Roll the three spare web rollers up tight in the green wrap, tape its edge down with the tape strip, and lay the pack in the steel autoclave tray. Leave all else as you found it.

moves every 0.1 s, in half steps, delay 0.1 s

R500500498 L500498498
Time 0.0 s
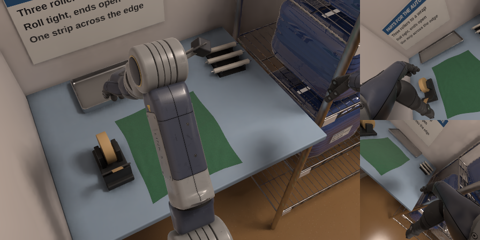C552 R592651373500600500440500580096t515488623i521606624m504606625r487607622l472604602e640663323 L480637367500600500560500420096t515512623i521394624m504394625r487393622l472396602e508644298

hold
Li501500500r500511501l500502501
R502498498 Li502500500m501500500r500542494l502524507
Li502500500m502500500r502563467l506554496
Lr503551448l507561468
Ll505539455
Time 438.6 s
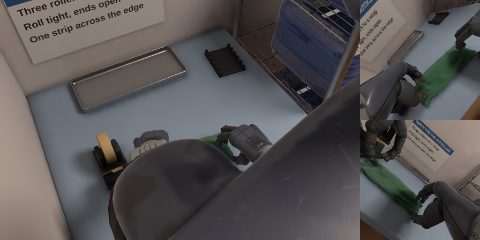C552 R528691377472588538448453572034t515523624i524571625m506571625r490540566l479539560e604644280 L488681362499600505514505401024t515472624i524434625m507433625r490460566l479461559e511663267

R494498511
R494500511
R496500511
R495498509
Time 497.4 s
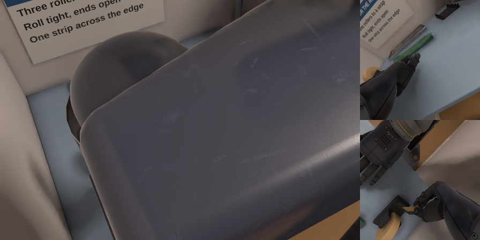C552 R465668350456580540538557428000t515538625i524550626m507548626r490540566l479539559e543631369 L508698364492598516543518412030t556396574i527357596m504347602r482355597l460377585e526627259

R493490517467500483500t500507499
R493492517467500483500t500507498m499496498
R493492517469500483500t501513496i498494498m499492496r500500498l500500499
R492492515473500486500t502519493i497491497m498489494r500500497l500500497
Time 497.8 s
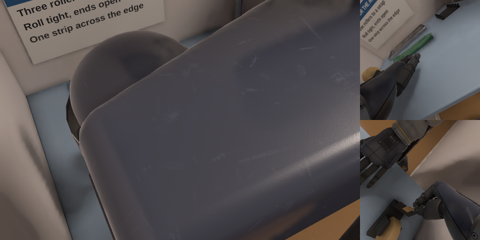C552 R464667353467593518544532416000t515539626i524549625m507549627r490540566l479539559e538626371 L508699365492598516543518412030t556396574i527357596m504347602r482355597l460377585e526627259

R494490515478500490500t502521491i497491496
R496486513487500494500t502521492m499489494r500500497l501500497
R495480509i497493497r500500497
R501472504500502500500l501501498
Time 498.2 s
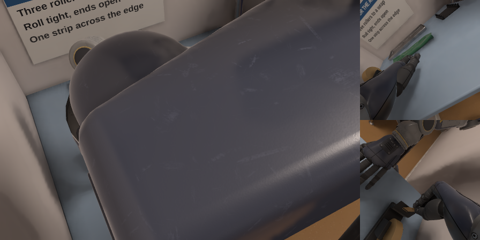C552 R462665356475597502546514412000t514540625i524546624m503546626r490540563l479539556e533619373 L508699365492598516543518412030t556396574i527357596m504347602r482355597l460377585e526627259

R506464499502506500500m503492495r500500497l500500498
R509474503502518498500l500500498
R512490508501530496500r500501497l500500498
R512500512503536495500l500501498
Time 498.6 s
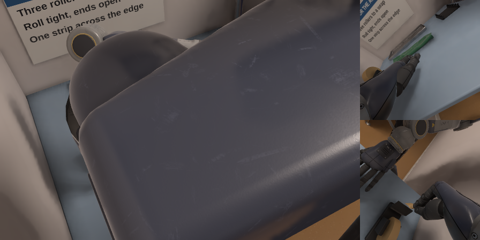C552 R463659357477597505538513408000t516541625i524547624m508548626r490540559l479540553e535620374 L508698364492598516543518412030t556396574i527357596m504347602r482355597l460377585e526627259

R513502514503536495500
R513502514501536496500r499501499l500501499
R513502514501536496500l500501499
R512502512503536495500r500501499
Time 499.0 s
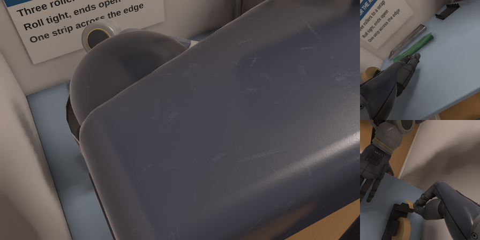C552 R465659360482598511515514402000t515541625i524547625m508548627r490541557l479541552e539624374 L508699365492598516543518412030t556396574i527357596m504347602r482355597l460377585e526627259

R512500512503536495500r500501499
R510500512503538495500r500502499
R511502514503538495500
R513502514501536496500
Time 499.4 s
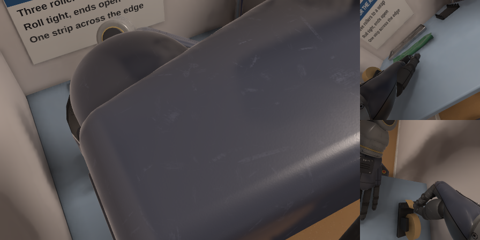C552 R467659364490598517487516402000t515541625i524547625m508549627r490542556l478541551e543628374 L508699365492598516543518412030t556396574i527357596m504347602r482355597l460377585e526627259

R513500514501536496500
R511502514503536495500
R511502514503536495500
R512500512503536495500
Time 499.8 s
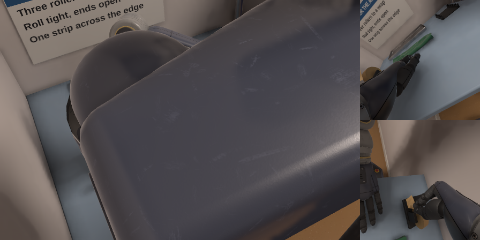C552 R470660367499598521461518410000t515540625i524547625m508549627r490543556l478541551e547632373 L508699365492598516543518412030t556396574i527357596m504347602r482355597l460377585e526627259

R511500514503536495500
R511502514501536496500
R511502514501536496500
R511502514503536495500
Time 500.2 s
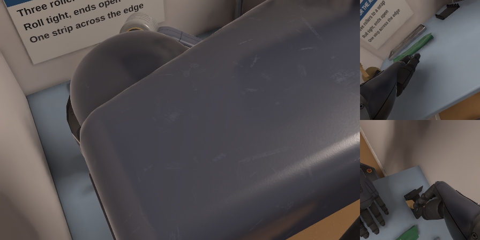C552 R472660371508597521439522424000t515540625i524547625m508549627r490543556l478541551e550634372 L508699365492598516543518412030t556396574i527357596m504347602r482355597l460377585e526627259

R511502514503536495500
R511500514503536495500
R513500514503536495500
R511502514503536495500
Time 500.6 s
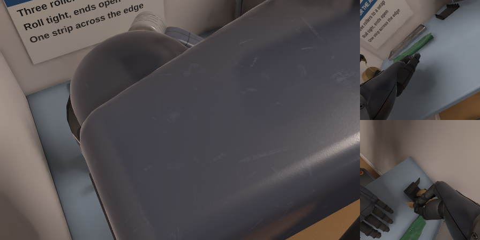C552 R475661375517597519421525444000t515540625i524547625m508549627r490543556l478541551e553636371 L508699365492598516543518412030t556396574i527357596m504347602r482355597l460377585e526627259

R511502514503536495500
R511500514501536496500
R513502514501538496500
R513502516503538495500
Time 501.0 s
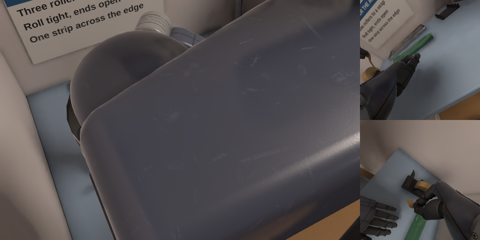C552 R477661378526596514410529469000t515540625i524547625m508549627r490543556l478541551e554637370 L508699365492598516543518412030t556396574i527357596m504347602r482355597l460377585e526627259

R511500516503536495500
R511500514503536495500
R511502514503536495500
R511502516503536495500
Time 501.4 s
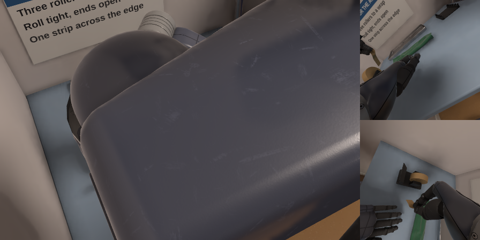C552 R479662382532594508406533496000t515540625i524548625m508549627r490543556l478541551e555638369 L508699365492598516543518412030t556396574i527357596m504347602r482355597l460377585e526627259

R513502516503536495500
R513502516503536495500
R513500516503536495500
R513500516503536495500
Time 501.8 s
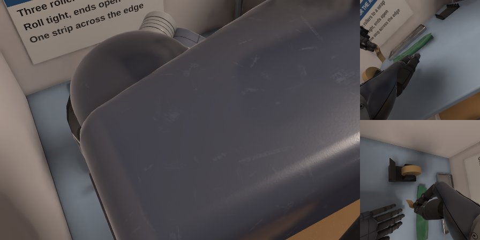C552 R482663386537593499410536526000t515540625i524548625m508549627r490543556l478541551e555638368 L508699365492598516543518412030t556396574i527357596m504347602r482355597l460377585e526627259

R513502516501536494500
R513502516501536494500
R511500514503536495500
R513500514503536495500
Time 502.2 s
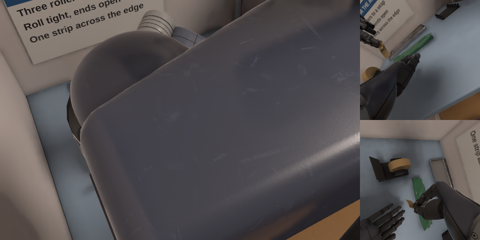C552 R484663389539592490421539547000t515540625i524548625m508549627r490543556l478541551e554638368 L508699365492598516543518412030t556396574i527357596m504347602r482355597l460377585e526627259

R513500516503536495500
R513502516503536495500
R513502516503536495500
R513502516503536495500
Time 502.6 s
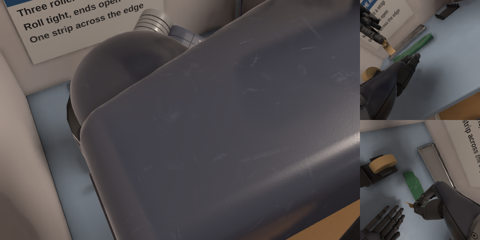C552 R487663392538591481439540568000t515540625i524548625m508549627r490543556l478541551e553637368 L508699365492598516543518412030t556396574i527357596m504347602r482355597l460377585e526627259

R513502516503536495500
R513508514501532496500
R510518510501526496500
R507536505502516498500
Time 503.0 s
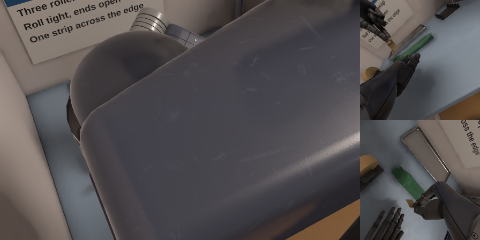C552 R489665396535589472463541583000t515540625i524548625m508549627r490543556l478541551e551636368 L508699365492598516543518412030t556396574i527357596m504347602r482355597l460377585e526627259

R504548501
R502532500
R502510500
hold
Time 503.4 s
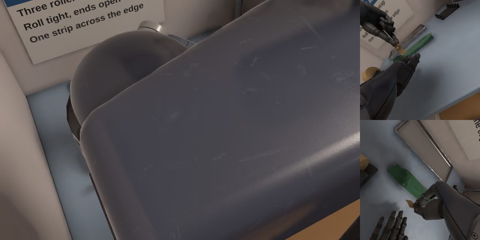C552 R490672397534589471467541585000t515540625i524548625m508549627r490543556l478541551e553638367 L508699365492598516543518412030t556396574i527357596m504347602r482355597l460377585e526627259

hold
hold
hold
R502498498
hold
R502498498
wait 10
R503514506503512491500
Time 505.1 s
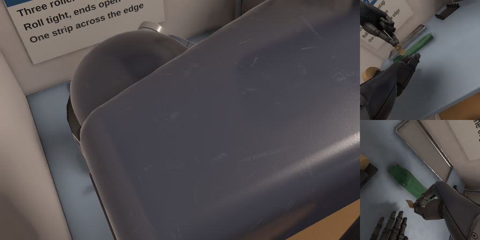C552 R490672397534589471467540585000t515540625i524548625m508549627r490543556l478541551e553638367 L508699365492598516543518412030t556396574i527357596m504347602r482355597l460377585e526627259

R502530512503524483500
R500536512503528479500
R500532512505526479500
R499524516506520485500 L502500498
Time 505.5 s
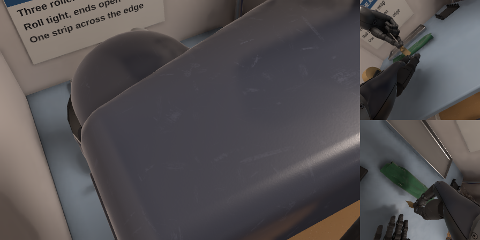C552 R490678399539586467484542589000t515540625i524548625m508549627r490543556l478541551e548634368 L508699365492598516543518412030t556396574i527357596m504347602r482355597l460377585e526627259

R497514521503512491500
R494506523
R494500523502502500500
R496500515
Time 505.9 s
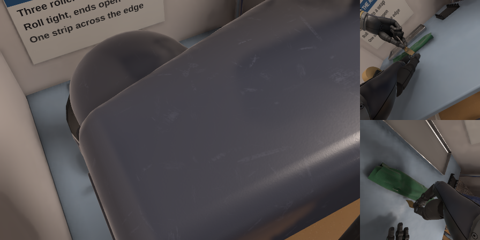C552 R489682403543583464496541591000t515540625i524548625m508549627r490543556l478541551e542629371 L508699364492598516543518412030t556396574i527357596m504347602r482355597l460377585e526627259

hold
hold
hold
hold
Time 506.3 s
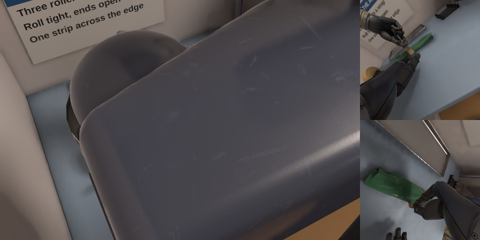C552 R488682405542583465497540591000t515540625i524548625m508549627r490543556l478541551e541628372 L508699364492598516543518412030t556396574i527357596m504347602r482355597l460377585e526627259

hold
hold
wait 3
R495498509502486502500
R489498520504472501500 L501500506502500502500
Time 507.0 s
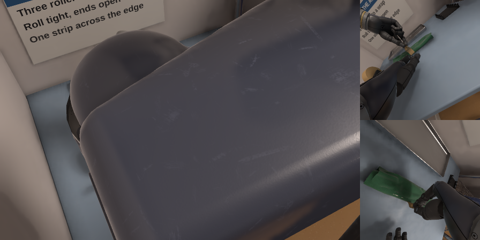C552 R488682405543584466495540591000t515540625i524548625m508549627r490543556l478541551e541628371 L508699364492598516543518412030t556396574i527357596m504347602r482355597l460377585e526627259

R490502524506470501500 L491502540513500506500
R492506522508472501500 L484504572524500512500
R492512522506476501500 L489504553518500509500
R493516519502478502500 L499502518
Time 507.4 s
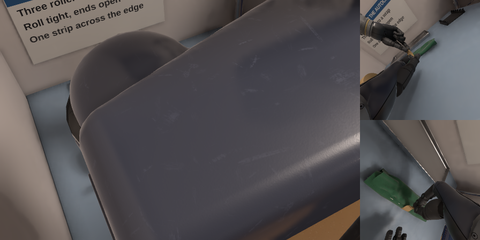C552 R486684412549585481473536589000t515540625i524548625m508549627r490543556l478541551e542628373 L505699375486595527542530414030t556396574i527357596m504347602r482355597l460377585e526631265

R494516515496484501500
R496516511493490497500
R497508507496494499500
L500498498
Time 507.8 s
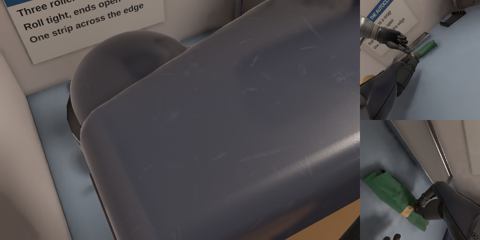C552 R484687415552584483466539586000t515540625i524548625m508549627r490543556l478541551e541626374 L505699376486595527542531414030t556396574i527357596m504347602r482355597l460377585e526631266

hold
hold
hold
hold
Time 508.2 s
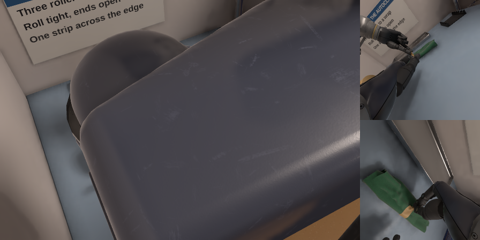C552 R484687415551584483465539585000t515540625i524548625m508549627r490543556l478541551e541626374 L505699376487595527542531414030t556396574i527357596m504347602r482355597l460377585e526631265

hold
hold
L501500504502500500500
L492504526504500501500
L484510549507500505500
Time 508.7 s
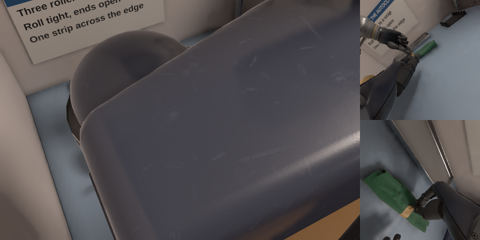C552 R484687415551584483465539585000t515540625i524548625m508549627r490543556l478541551e541626374 L504700378486595529542532415030t556396574i527357596m504347602r482355597l460377585e525633267

L479512558509500505500
L481512554509500503500
L486518537
L493522519
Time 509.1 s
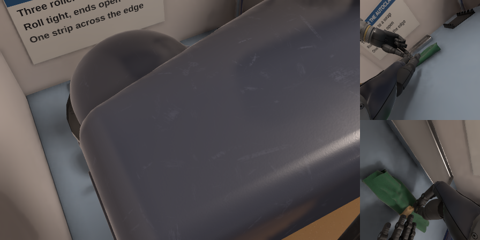C552 R484687415551584483465539585000t515540625i524548625m508549627r490543556l478541551e541626374 L500702389484593533541537417030t556396574i527357596m504347602r482355597l460377585e520639274

L499524504
L503522495
L503514495
hold
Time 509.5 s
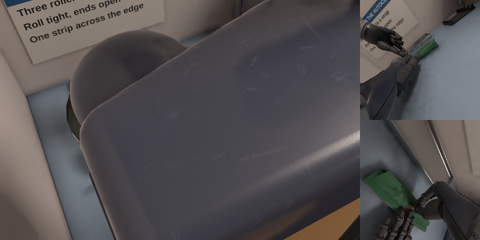C552 R484687415551584483465539585000t515540625i524548625m508549627r490543556l478541551e541626374 L500707390483592534541538417031t556396574i527356596m504344599r482355597l460377585e516642277

Li500500501m500504504
L502504498m500504505
hold
Lm500505506
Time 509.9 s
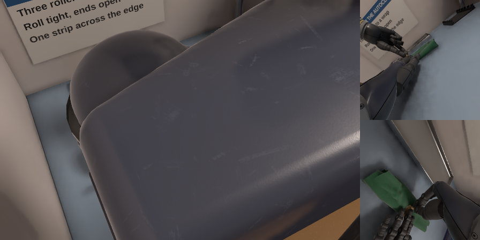C552 R484687415551584483465539585000t515540625i524548625m508549627r490543556l478541551e541626375 L500707390483592535541539417031t556396574i527356596m504345599r482355597l460377585e515642278

Li500499499m500505506
hold
Li500501500m500505506
Li500502502
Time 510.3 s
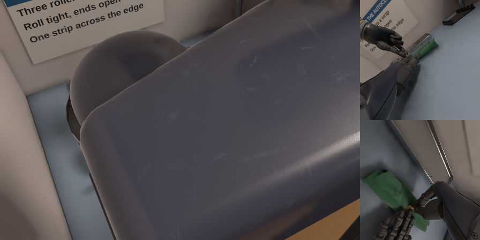C552 R484687415551584483465539585000t515540625i524548625m508549627r490543556l478541551e541626374 L500707390483592535541539417031t556396574i527355596m504346601r482355597l460377585e515642278

Li500501501m500505506
hold
Lm500505506
hold
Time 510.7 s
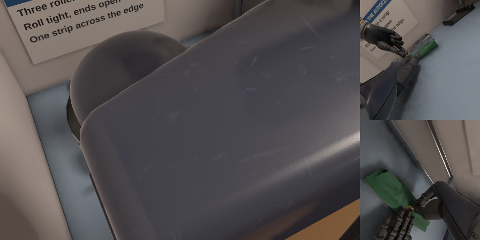C552 R484687415551584483465539585000t515540625i524548625m508549627r490543556l478541551e541626375 L500707390483592535541539417030t556396574i527356596m504346601r482355597l460377585e515642278

hold
Lm500504504
hold
Rt502519493 Lm500505504
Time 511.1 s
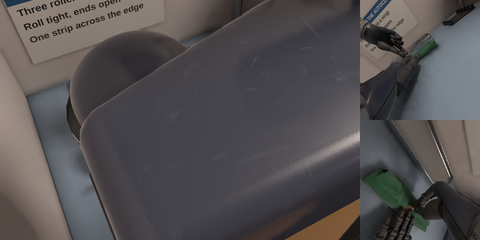C552 R484687415551584483465539585000t515540625i524548625m508549627r490543556l478541551e541626374 L500707390483592535540539417030t556396574i527356596m504346601r482355597l460377585e515642278

R500500502t501512495i499498499m498495495r500499502l500499501 Lm500506505
R499498506t500500498i500507500m499506498r500498506l501499503
R497498509t500492499i500509500m499512499r500499506l501498507
R499498506t500491500i501514501m499512499r500499504 Lm500506506
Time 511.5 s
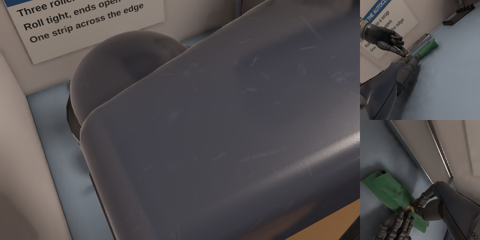C552 R484687416551584483465539585000t515540624i523551625m507552625r490541560l479540553e541626375 L500707391483592535540539417030t556396574i527356596m505347601r482355597l460377585e515642278

R499498504t500491501i500513500m498510500r500500502
R497498509t500497501i500510500m499505500r500500502l500500502 Lm500506507
R492498524t500499500i500503499m500501500r500500502l500500502
R488494537i500498500m501498500r500500502
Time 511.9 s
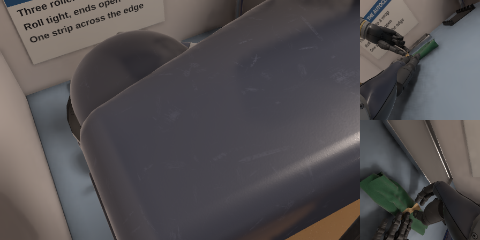C552 R483687418551584483465539585018t515531625i524565625m506564625r490541563l479539558e539624376 L500707391483592535541539417030t556396574i527356596m505347602r482355597l460377585e515642278

R488482535m500498500 Lm500505506
R490472526r500499501
R496480513i500499500r500499501
hold
